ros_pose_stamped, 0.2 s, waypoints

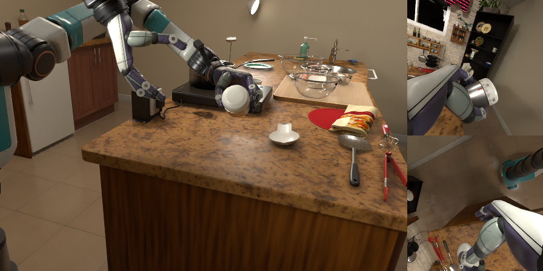R 433 149 1194, 83 43 -36, -25 -30 -92, 90, tips 15 -5 122, 21 100 120, 4 101 123, -13 101 119, -28 99 100. L 534 310 1105, 21 -86 -46, -97 -14 -17, 55, tips 15 -13 123, 21 -83 123, 4 -82 123, -13 -75 120, -28 -76 108. Camera 695 -423 1318, -29 88 -37, 94 33 5
right_pose: {position: {x: 0.4326, y: 0.1494, z: 1.1936}, orientation: {x: -0.737, y: 0.373, z: -0.331, w: 0.458}}
right_gripper: {position: 0.0904}
right_thumb: {thumb_x: 0.0153, thumb_y: -0.0050, thumb_z: 0.1222}
right_index: {index_x: 0.0213, index_y: 0.0999, index_z: 0.1202}
right_middle: {middle_x: 0.0040, middle_y: 0.1008, middle_z: 0.1230}
right_ring: {ring_x: -0.0125, ring_y: 0.1013, ring_z: 0.1195}
right_little: {little_x: -0.0284, little_y: 0.0989, little_z: 0.0999}
left_pose: {position: {x: 0.5337, y: 0.3104, z: 1.1049}, orientation: {x: 0.617, y: -0.593, z: 0.436, w: 0.279}}
left_gripper: {position: 0.0549}
left_thumb: {thumb_x: 0.0151, thumb_y: -0.0125, thumb_z: 0.1227}
left_index: {index_x: 0.0214, index_y: -0.0829, index_z: 0.1230}
left_middle: {middle_x: 0.0039, middle_y: -0.0820, middle_z: 0.1233}
left_ring: {ring_x: -0.0126, ring_y: -0.0752, ring_z: 0.1199}
left_little: {little_x: -0.0280, little_y: -0.0758, little_z: 0.1075}

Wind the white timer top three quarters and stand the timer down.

right_pose: {position: {x: 0.4256, y: 0.1462, z: 1.2048}, orientation: {x: -0.797, y: 0.263, z: -0.380, w: 0.388}}
right_gripper: {position: 0.0907}
right_thumb: {thumb_x: 0.0149, thumb_y: -0.0058, thumb_z: 0.1222}
right_index: {index_x: 0.0213, index_y: 0.1004, index_z: 0.1201}
right_middle: {middle_x: 0.0040, middle_y: 0.1007, middle_z: 0.1229}
right_ring: {ring_x: -0.0126, ring_y: 0.1014, ring_z: 0.1195}
right_little: {little_x: -0.0283, little_y: 0.0988, little_z: 0.0994}
left_pose: {position: {x: 0.5143, y: 0.2606, z: 1.1295}, orientation: {x: 0.500, y: -0.661, z: 0.455, w: 0.326}}
left_gripper: {position: 0.0395}
left_thumb: {thumb_x: 0.0170, thumb_y: -0.0405, thumb_z: 0.1157}
left_index: {index_x: 0.0211, index_y: -0.0629, index_z: 0.1211}
left_middle: {middle_x: 0.0043, middle_y: -0.0680, middle_z: 0.1204}
left_ring: {ring_x: -0.0125, ring_y: -0.0748, ring_z: 0.1198}
left_little: {little_x: -0.0279, little_y: -0.0758, little_z: 0.1076}
